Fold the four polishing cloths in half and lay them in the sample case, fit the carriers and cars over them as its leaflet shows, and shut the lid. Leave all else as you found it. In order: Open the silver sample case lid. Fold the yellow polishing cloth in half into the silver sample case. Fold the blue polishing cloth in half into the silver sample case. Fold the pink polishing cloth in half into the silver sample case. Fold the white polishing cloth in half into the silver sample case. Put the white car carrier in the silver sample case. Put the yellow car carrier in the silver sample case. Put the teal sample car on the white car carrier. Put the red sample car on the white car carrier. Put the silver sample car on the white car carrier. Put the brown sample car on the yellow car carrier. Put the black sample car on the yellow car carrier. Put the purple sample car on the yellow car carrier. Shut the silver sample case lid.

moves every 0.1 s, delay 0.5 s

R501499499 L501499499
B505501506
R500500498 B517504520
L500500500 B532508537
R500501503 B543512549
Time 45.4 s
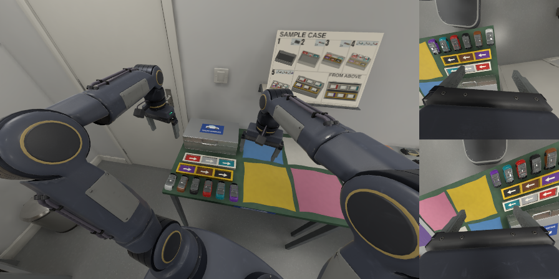C545 R543606342500600500409500541110e549536264 L450598365500600500409500541110e435535288 E524544

B549514556
B547513554
B539511547
B526507531
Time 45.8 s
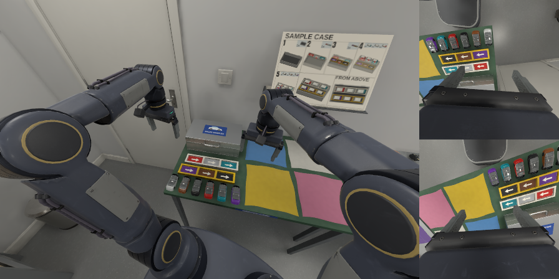C545 R543606342500600500409500541110e549536266 L450597365500600500409500541110e435535289 E524544

B511503513
hold
hold
hold
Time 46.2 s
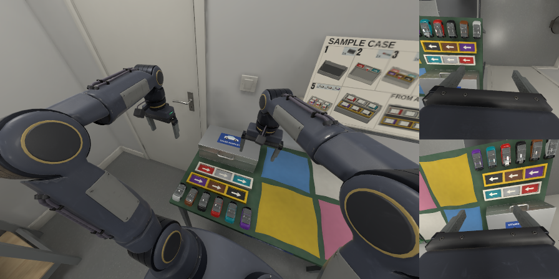C545 R543606342500600500409500541110e549536263 L450598364500600499409500541110e434535286 E524544

hold
hold
hold
hold
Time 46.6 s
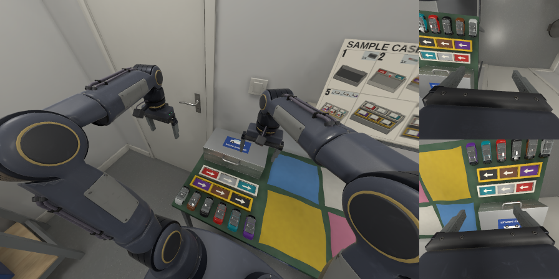C545 R543605342500600500409500541110e550536265 L450597364500600500409500541110e434535288 E524544

E490503
E465511
E435520
E416526
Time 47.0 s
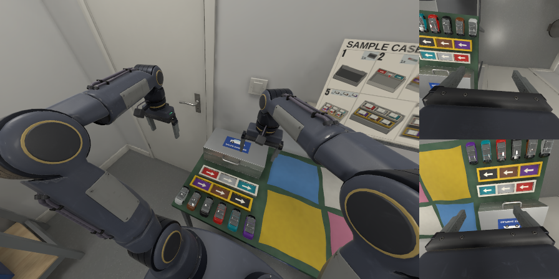C545 R543606342500600500409500541110e549536264 L450598364500600500409500541110e435535288 E524544

E418526
E442519
hold
hold
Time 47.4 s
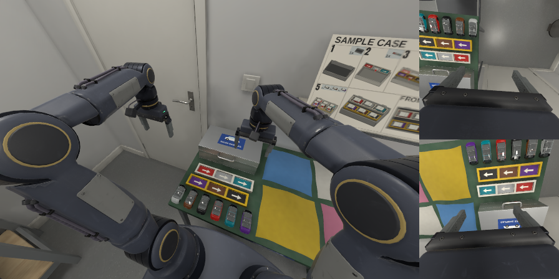C547 R530605347500600500404500529110e545535271 L434597358500600500404500530110e428534280 E517547

hold
hold
hold
hold
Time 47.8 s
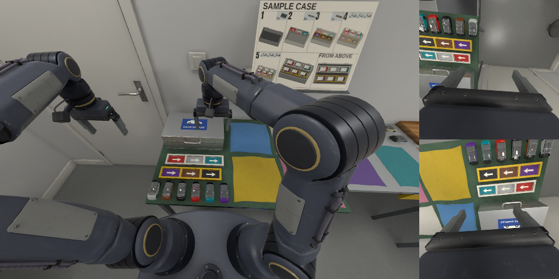C552 R496604353500600500400500501110e533534285 L401596337500600500400500501110e418533260 E501552

R506500498500498500500 L505499500501502501500
R513500497500495500494 L510500500503505502492
R522500496500491500500 L516500500504509504500
R528500495500488500489 L521501500506512505485
R533502494500486500500 L525503501507514506500
R534503493500485500495 L526505502507514506492
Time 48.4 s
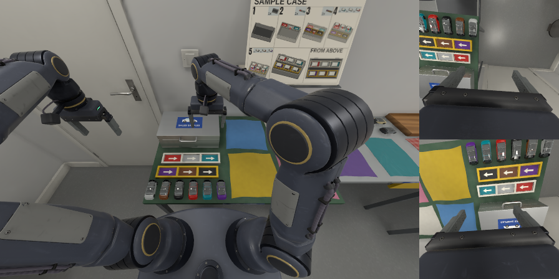C552 R495604353500600500400500499110e533534285 L400595336500600500400500500110e418533259 E500552

R533504493500485500500 L526506502507514506500
R533505493500485500495 L525507502508515506493
R533506492500485500500 L525509502508515506500
R532506492500484500495 L525510503508515506493
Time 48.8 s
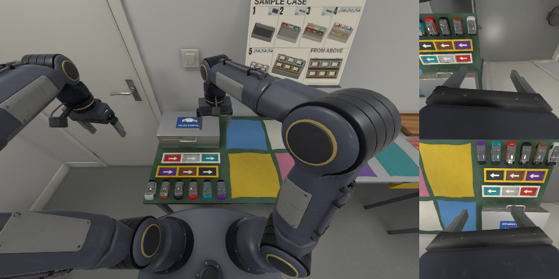C552 R505604352500600500401500485099e541532283 L408596336494600508401493515095e418533253 E500552

R531507493500484500500 L525512504507515506500
R530508493500485500495 L525513504507515506493
R531509492500485500500 L524514503508515506500
R530509491500485500495 L524515503508515506493
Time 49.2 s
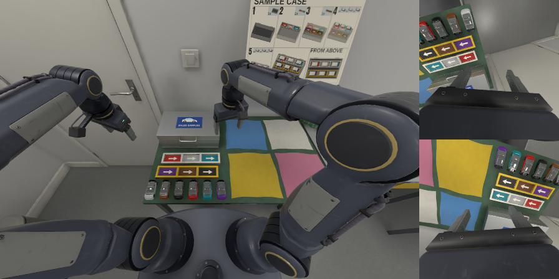C552 R519607349500600500408500462089e551530279 L418600338488597521408481535080e417533248 E500552

R529510491500485500500 L524516503508515506500
R528510492500484500495 L524517505508516506493
R528510492500484500500 L523517505507515506500
R528511491500485500495 L523518505507515506493
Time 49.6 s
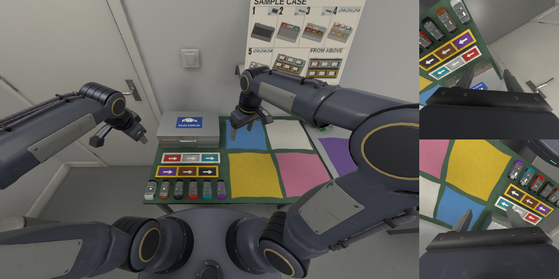C552 R532610346500600500419500441079e559530275 L429606340485593534421468552066e416534246 E500552

R526512492501485500500 L523519505508515506500
R526514491501484499496 L523519505508515506493
R525516491500485499500 L522519505507515506500
R524518491500485500495 L522520506507515506493
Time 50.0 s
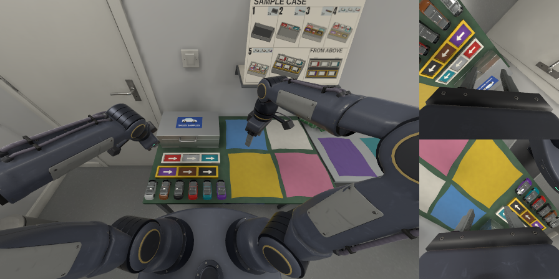C552 R545615343499600500436499423069e566531272 L439613343486586549438454564052e416533249 E500552

R524520491500485500500 L522520506508515506500
R524522491500485500495 L521520507508515506500
R523524490500484500500 L521523512507513507500
R522524491500485500496 L520525518507511508497
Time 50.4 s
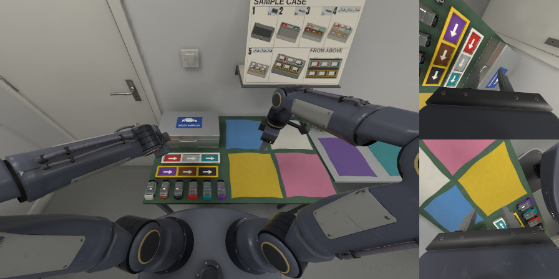C552 R557621340500600500456500410060e569531269 L449622345491579560459442570038e417533257 E500552

R520523492500487500500 L518525523506509508500
R516520492500489500500 L515522525505507506500
R511513494501492499500 L509516520504504504500
R506508496501494499500 L505511512503503503500
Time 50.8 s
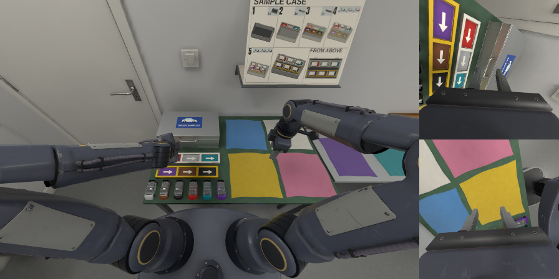C552 R567631336499600500478500402050e571532270 L459631349498572570481431570031e422533274 E500552

R502503498 L502504505
R500500498
hold
hold
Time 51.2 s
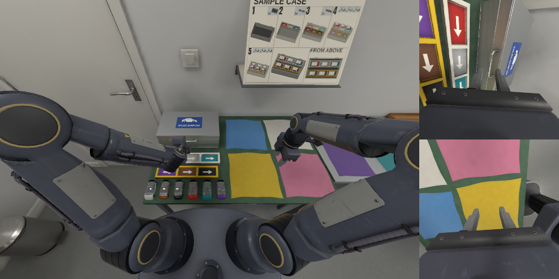C552 R575641333499600499497499400046e571532272 L466642359500566575497425566028e428539296 E500552

hold
hold
L499499499
L498498499
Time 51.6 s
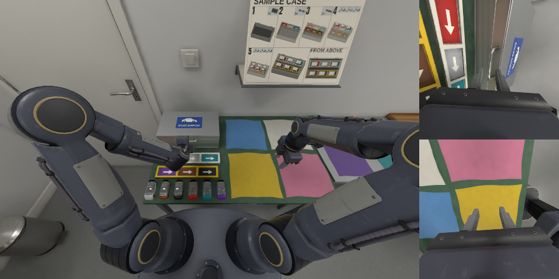C552 R577642332500600500500500400046e571532273 L467644361500565576500424565028e429541299 E500552

R499499499
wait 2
R500499499
L500501500
L500503503
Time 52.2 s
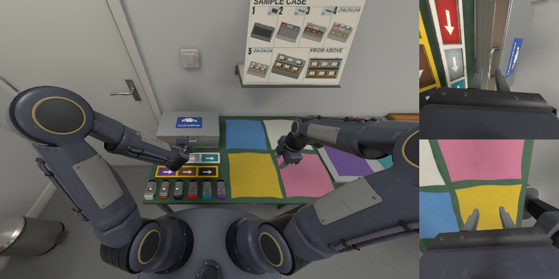C552 R577642332500600500500500400046e571532273 L467644361500564576500424564028e428540298 E500552

L500506507500500500497
L500509512
L499511514501500500496
L499510513
L500508510
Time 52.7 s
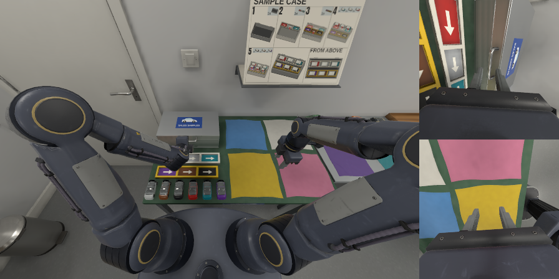C552 R576642332500600500500500400046e571532272 L467645362500565576500424565028e428541299 E500552

L500505507
L500502503
hold
hold
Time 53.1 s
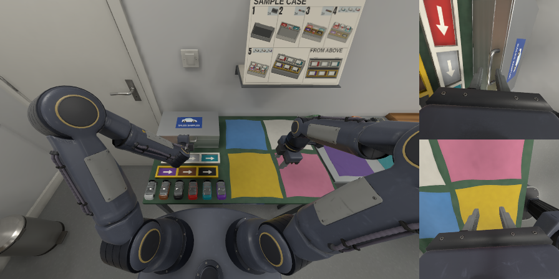C552 R577642332500600500500500400046e571532272 L467649368500564577500423564024e429545306 E500552

L499500499500500500490
hold
hold
L500499499
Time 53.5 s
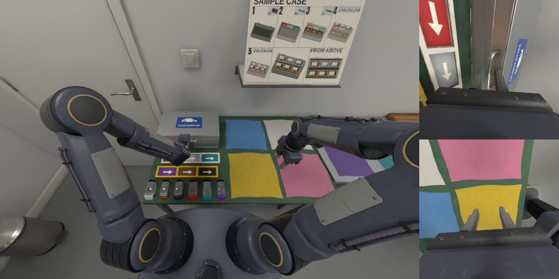C552 R577642332500600500500500400046e571532272 L467651370500564577500423564024e429547308 E500552

hold
hold
hold
hold
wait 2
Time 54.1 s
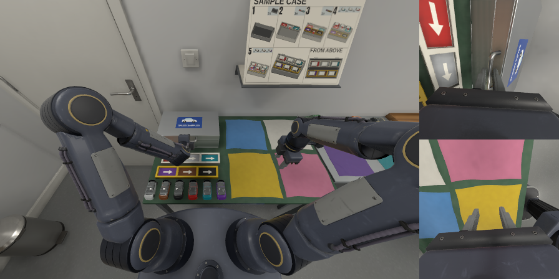C552 R577642332500600500500500400046e571532272 L467651370500564577500423564014e429547308 E500552

L500496500
L500493500
L500489501
L499484502
L499479504501500501500
L500477506
L500476507501500500500
L500477508
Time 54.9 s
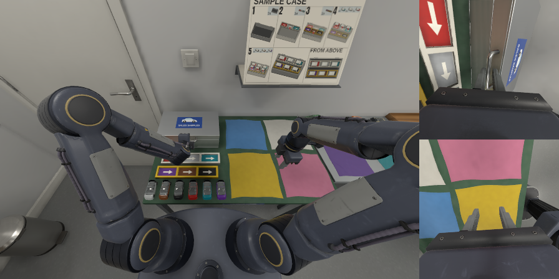C552 R577642332500600500500500400046e571532272 L467649370500564577500423564015e429545306 E500552

L500476509502500500500
L499477509
L499478510
L500478511501500500500
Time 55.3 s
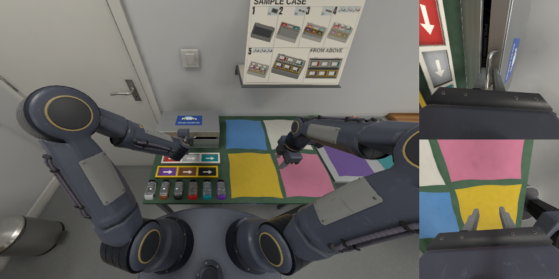C552 R577642332500600500500500400046e571532272 L467641372499564577500423564015e429540298 E500552

L500479512
L500479513502500500500
L500480514
L499481514
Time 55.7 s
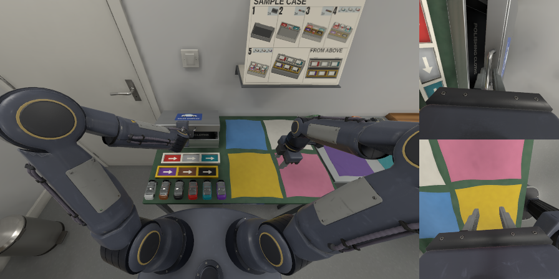C552 R576642332500600500500500400046e571532272 L467631376499563578500422563015e428537292 E500552

L499481515501500500500
L499482515
L500486513501500500500
L500489511
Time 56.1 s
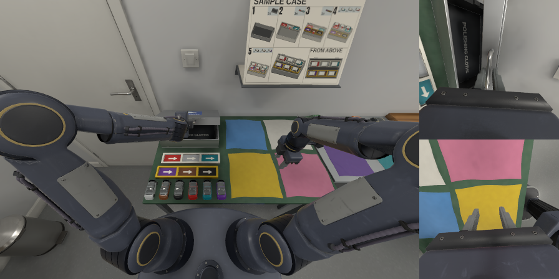C552 R577642332500600500500500400046e571532272 L467622382499561579500421561015e428536289 E500552

L500492507501500500500
L499495503
L499497501
hold
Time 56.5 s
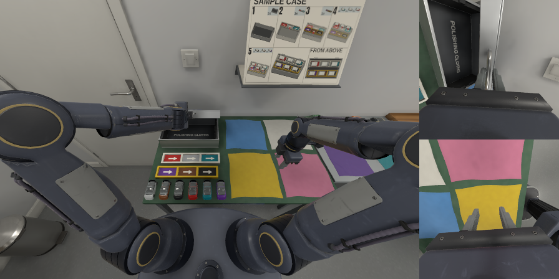C552 R577642332500600500500500400046e571532272 L467614389499561579500421561014e428536289 E500552

hold
L500498501
L500495504
L500493508501500500500
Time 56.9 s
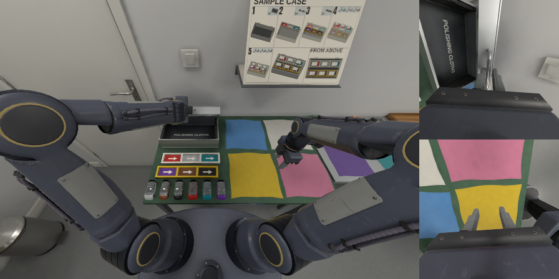C552 R576642332500600500500500400046e571532272 L467612391499560580500420560014e428536290 E500552

L499491512
L499489515501500499500
L499487518
L500487520501500500500
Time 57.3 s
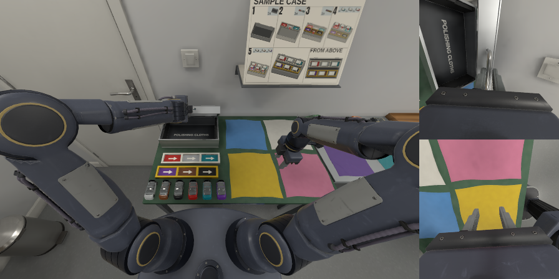C552 R577642332500600500500500400046e571532272 L467611393499560580500420560015e428536290 E500552

L500488520
L500490520502500500500
L499490521
L499491521
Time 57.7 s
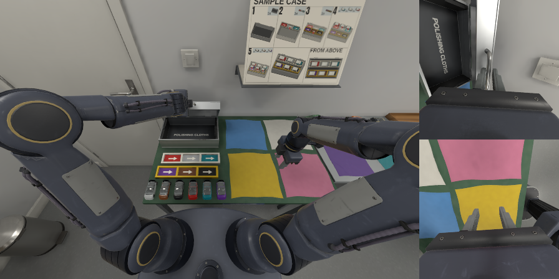C552 R577642332500600500500500400046e571532272 L467607399500559580499420559015e429537293 E500552

L499492521501500500500
L499493522
L499495522502500500500
L500496522
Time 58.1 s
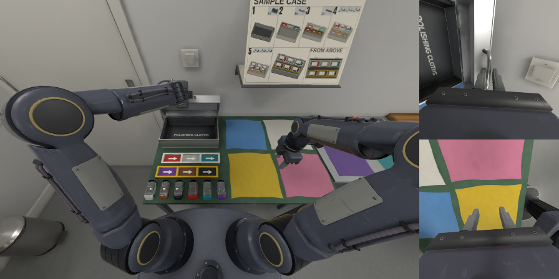C552 R576642332500600500500500400046e571532272 L467603409500558581500419558014e430540298 E500552

L500496522
L500497522501500500500
L499498521
L499499518501500500500
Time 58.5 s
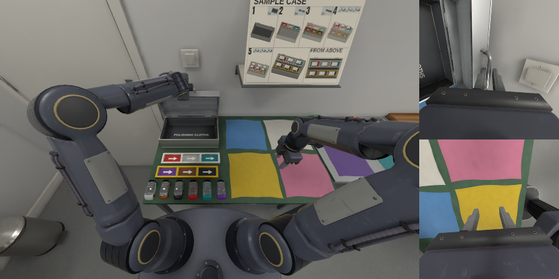C552 R577642332500600500500500400046e571532272 L467600419500557582500418557014e431544305 E500552

L499499514
L500499509
L500499505501500499500
hold
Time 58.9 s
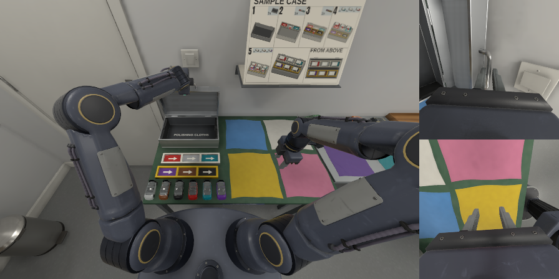C552 R577642332500600500500500400046e571532272 L467599429499556583500417556015e433549312 E500552

L500499499501500500500
hold
hold
hold
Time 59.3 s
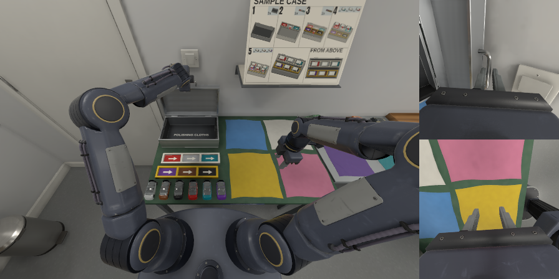C552 R577642332500600500500500400046e571532272 L467600434500556583500417556014e434552315 E500552

L499499500
L499499502
L499499504
L499500504
L499500504
L500499504
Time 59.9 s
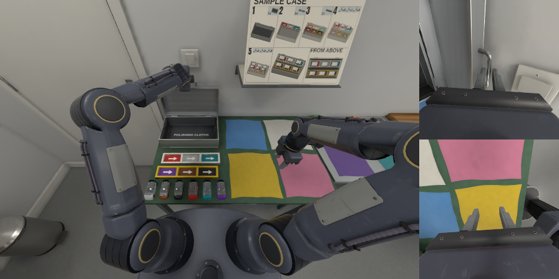C552 R576642332500600500500500400046e571532272 L467600434500555583500417555014e434552315 E500552

L500499504
L500499505
L500499505
L500499498
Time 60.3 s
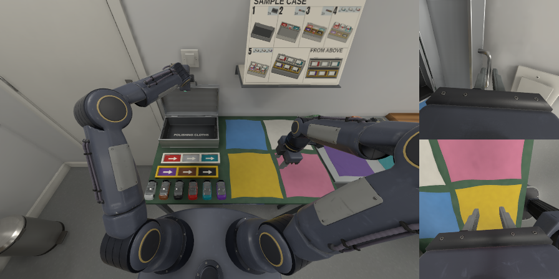C552 R576642332500600500500500400046e571532272 L467600436500555583500417555014e434554317 E500552

hold
L499498497
hold
hold
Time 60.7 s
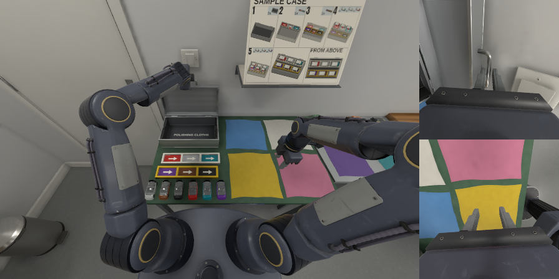C552 R577642332500600500500500400046e571532272 L467600439500555583500417555015e435556319 E500552

hold
L500495492501500500508
L500490485501500500512
L499482475
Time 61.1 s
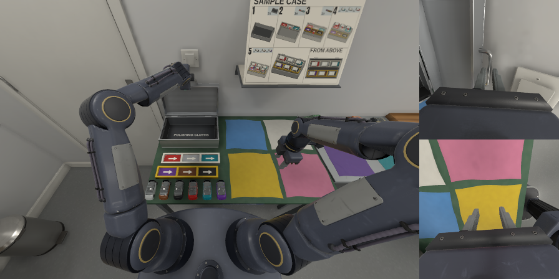C552 R576642332500600500500500400046e571532272 L467600438500555583500417555014e435555318 E500552

L499480467498500500515
L499488462492500500500
L500502462485500501504
L500511463481500500500
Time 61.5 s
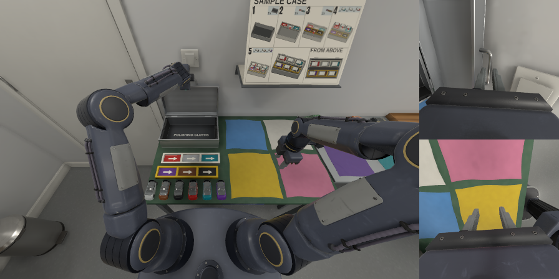C552 R577642332500600500500500400046e571532272 L467598435500554584500416554014e434553316 E500552

L501515464481500500503
L502517466481500500500
L502519468481500500504
L502521470480501500500
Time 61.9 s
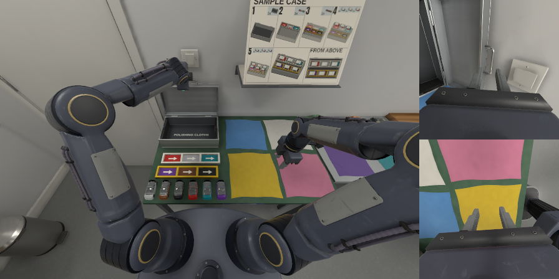C552 R577642332500600500500500400046e571532272 L467594421499563577500423563033e430545307 E500552

L502522473481501500500
L505524475481500500500
L507526476481500500503
L510531477481500500500
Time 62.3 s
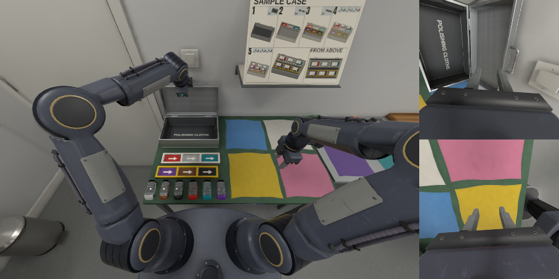C552 R577642332500600500500500400046e571532272 L468601406499582557500443582040e428545305 E500552

L512534479481500500500
L513532483483500500500
L512529486486500500500
L509521490490500500500
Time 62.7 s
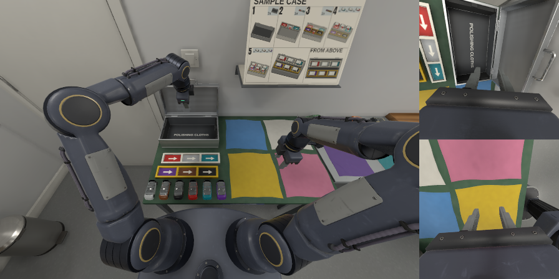C552 R577642332500600500500500400046e571532272 L470611395500595531500469595043e430548309 E500552

L505512494494500500500
L502506497
hold
hold
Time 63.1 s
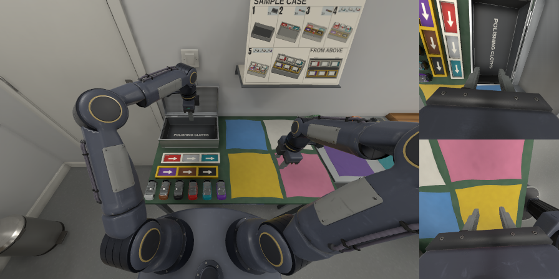C552 R576642332500600500500500400046e571532272 L475626387500600506500494600043e434555318 E500552

hold
R500501499 L506499495
R501503499 L513500491
R501506499 L521500486
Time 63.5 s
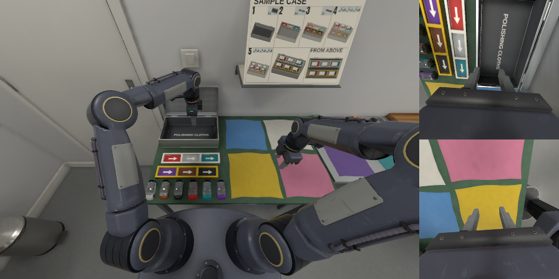C552 R576642332500600500500500400046e571532272 L477629386499600501500499600043e435557320 E500552

R502509500 L528501481e508498499
R502511499 L532503477
R502511499 L534505475
R502511499 L532506475
R502512500 L532508474499499499500
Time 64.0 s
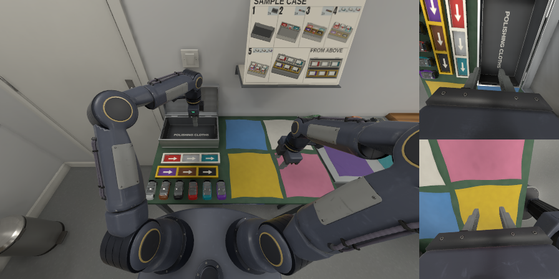C552 R577643332500600500500500400046e571533273 L481630384499600501500499600043e437556320 E500552

R501511500 L531510475
R501511500 L529511475
R501511499 L528512474
R500511499 L525512475
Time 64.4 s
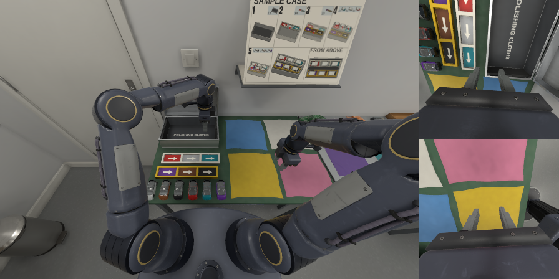C552 R578648332500600500500500400046e571534278 L495631374499600501500499600043e443555319 E500552

R500511499 L524513475
R499512499 L524514474
R499512499 L522514475
R499512499 L521515475
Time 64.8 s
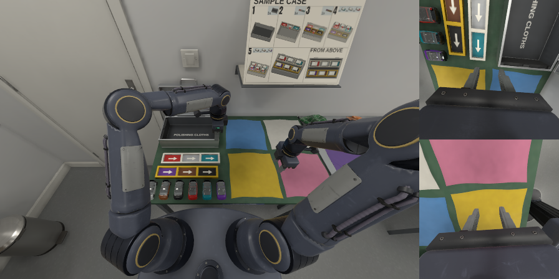C552 R579653332500600500500500400046e570535283 L508636363500600500499500600043e449554318 E500552

R499511499 L520517473
R499511499 L519518471
R500511499 L518521471
R499511499 L517525471
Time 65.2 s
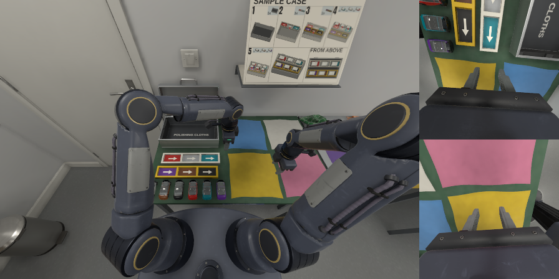C552 R579659332500600500500500400046e570537288 L519643353500600500499500600043e456554318 E500552

R499511500 L512528478
R499511499 L506529486
R499510499 L502530493
R499508499 L501528497
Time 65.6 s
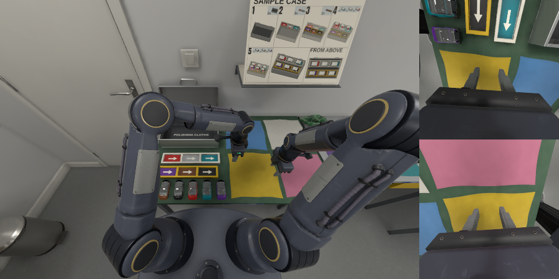C552 R579664332500600500500500400046e570539293 L528651341500600500499500600043e464555317 E500552

R500505500 L499521499
R499503500 L499512499
R499501499 L499505499
hold
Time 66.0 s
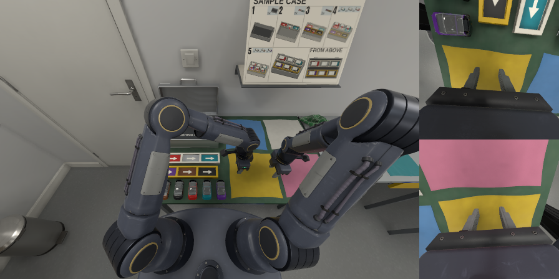C552 R579670332500600500500500400046e571542297 L533664333500600500499500600043e472560318 E500552

hold
hold
L499500500
R499500499 L499501500
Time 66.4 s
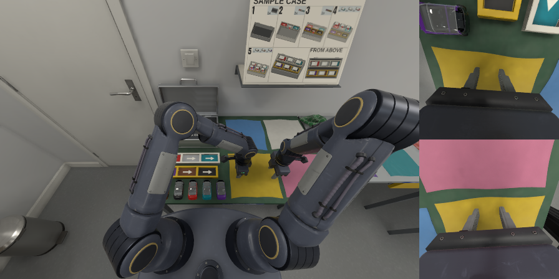C552 R579672332500600500500500400046e571543299 L533672332500600500499500600043e474563320 E500552

R499502499 L499502499
R499502499 L499502499
R499501499 L500502499
R499501499 L500502499
R499502499 L499503499
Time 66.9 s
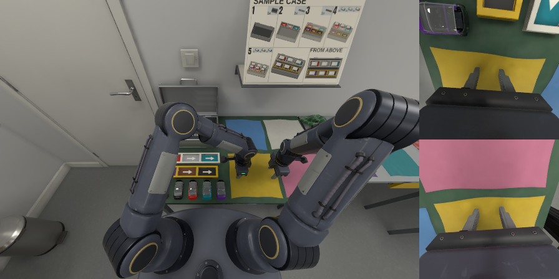C552 R579672332500600500500500400046e571543299 L533672333500600500499500600043e474563320 E500552

L499503499
R500502499500500500494 L499503499500500500497
hold
hold
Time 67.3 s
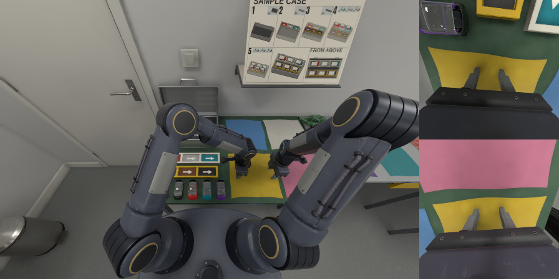C552 R579673332500600500500500400046e571544300 L533674333500600500499500600043e475564320 E500552

R499501499
hold
L499502499
R499501499500500500494 L499502499500500500494
hold
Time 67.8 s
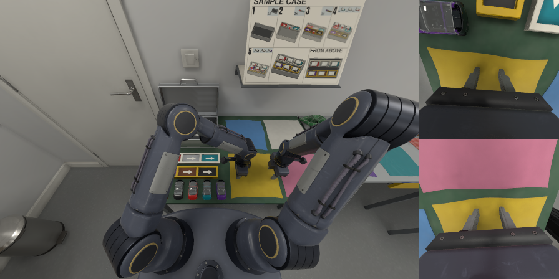C552 R579674333500600500500500400041e572544301 L534674333500600500499500600041e475564320 E500552

hold
hold
R500502499500500500495 L499502499500500500494
hold
R500501499
